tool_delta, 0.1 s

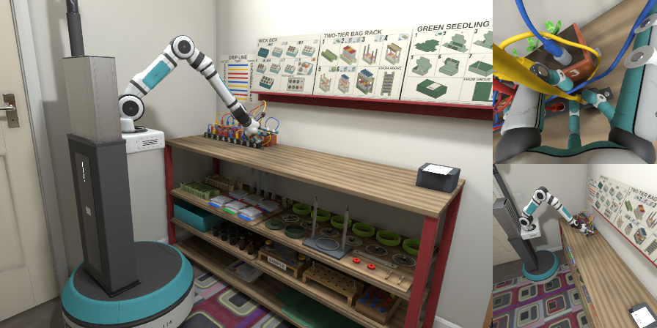R 76 335 1775, 45 64 62, -34 77 -54, 19, tips 0 -18 133, 113 -37 129, 12 14 132, -11 13 131, -113 -37 129. Base. Camera 1173, 1 27 96, 100 -2 0

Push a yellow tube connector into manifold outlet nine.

R502506504499500499501t500500500i500500500m486504497r514503496l500500500 B500500500
